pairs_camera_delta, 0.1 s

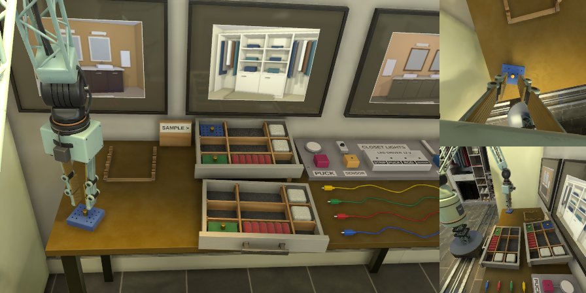R -376 141 1103, -7 81 58, 96 21 -17, 32. Camera 1633, 7 -81 -58

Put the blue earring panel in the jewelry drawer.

position x=-1 y=+6 z=+5
